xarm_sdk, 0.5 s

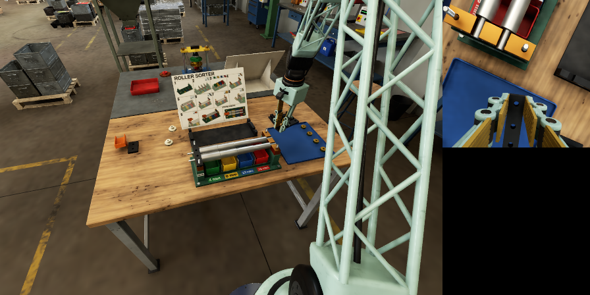R 736 -305 115, 2 -1 -100, 96 29 2, 27. Base. Head -15 45. Camera 59 189 738, 68 -18 -71, -26 -97 0
arm.set_servo_cartesian([736.4, -305.0, 114.5, 179.0, 0.8, 106.8])
arm.set_gripper_position(131)
base.move(0.0, 0.0, 0.0)
head.move(-14.9, 45.0)

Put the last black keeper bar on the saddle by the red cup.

arm.set_servo_cartesian([665.7, -259.5, 185.8, 180.2, 0.1, 142.4])
arm.set_gripper_position(89)
head.move(-15.0, 45.0)
